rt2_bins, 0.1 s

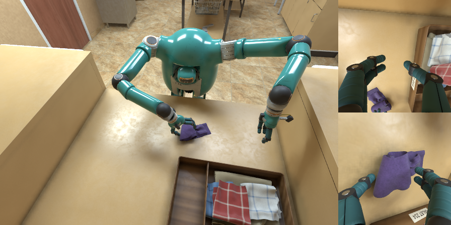R 445 52 43, -21 44 -87, -37 79 49, 86, tips 0 -52 145, 12 51 147, -12 51 147. L 491 419 162, 13 7 -99, 99 -1 13, 39, tips 0 29 146, 12 -28 147, -12 -28 147. Base. Camera 1010 120 878, -62 -17 -77, -22 98 -5

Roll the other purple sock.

0 128 129 127 128 128 128 91 128 128 128 128 126 128 128 127 128 128 128 128 128 128 128 175 128 128 128 128 128 128 128 128 128 128 128 128
